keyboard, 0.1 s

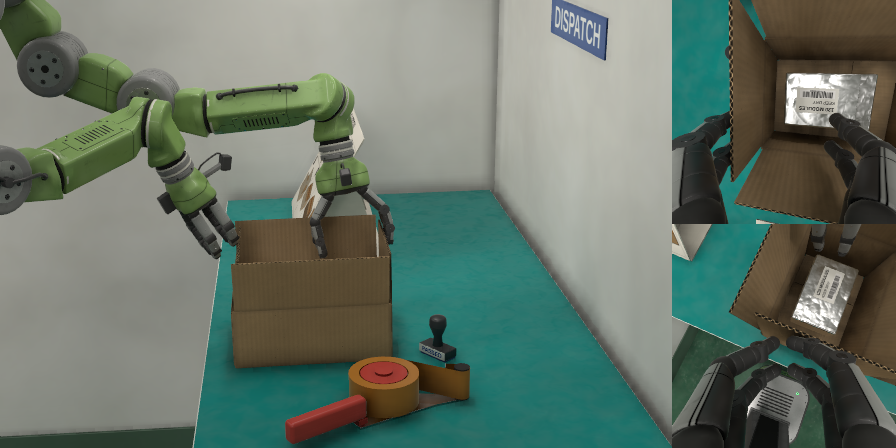R -215 589 1628, 39 90 19, 47 -2 -88, 6, tips 18 -12 146, 18 10 146, -18 11 147, -18 -11 147. L 18 599 1646, 17 97 -19, -98 15 -10, 100, tips 18 58 147, 18 -58 147, -18 -58 147, -18 58 147. Base. Camera 765, -1 32 95, 100 2 0

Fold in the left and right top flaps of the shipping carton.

R> d11 f2 L> a9 f2 j1
